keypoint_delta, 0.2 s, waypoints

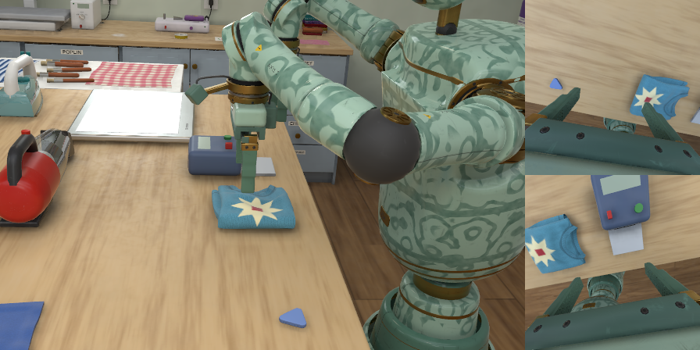R 57 388 1275, -1 100 -1, -11 1 99, 110. L -6 388 917, 1 100 0, -11 0 99, 110. Base. Camera 1433, 2 40 92, 100 -6 0

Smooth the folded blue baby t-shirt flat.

R499499504500501496499500505 L501500495500500498500498498 B500500500
